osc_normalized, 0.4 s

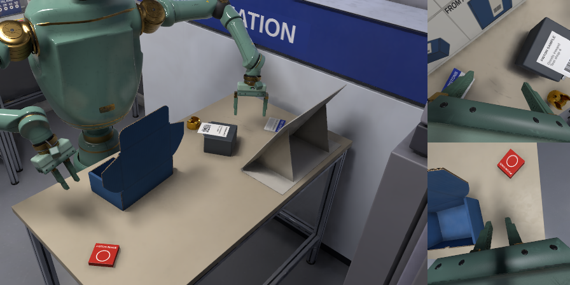R 446 -246 145, 29 24 -93, 31 -94 -15, 29. L 377 508 107, 19 -14 -97, -60 -80 0, 104. Base. Camera 1427 -448 961, -65 48 -58, 58 82 3

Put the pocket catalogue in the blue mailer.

[0.006, -0.176, 0.035, 0.057, -0.009, 0.004, 0.48, 0.074, 0.639, -0.130, 0.014, 0.034, -0.367, -0.90, 0.000, 0.000, 0.000]
